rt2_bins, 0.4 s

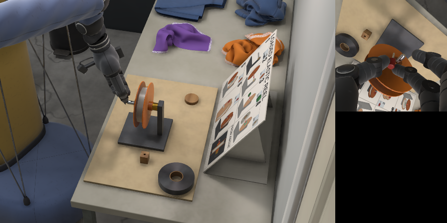R 587 -95 971, 29 12 -95, -78 61 -16, 20, tips 0 -14 177, 15 46 178, -15 12 177. Base. Camera 1365 -1050 2097, -39 60 -70, 83 55 1

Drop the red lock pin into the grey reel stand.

0 126 152 130 133 120 89 245 128 128 128 128 128 128 128 128 128 128 128 128
